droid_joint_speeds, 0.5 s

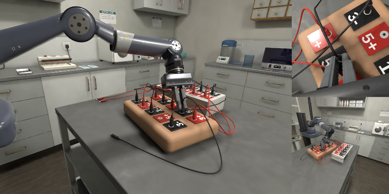R joints 20 79 19 -33 85 98, 652 -345 937, -22 -49 -84, -91 42 -1, 11. Torso joints 549. Base. Camera 190 -686 1170, 61 72 -34, 77 -64 2

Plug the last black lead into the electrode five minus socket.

[0.00, 0.00, 0.01, -0.01, -0.01, 0.00, 0.74, 0.000, 0.000, 0.000, 0.000]
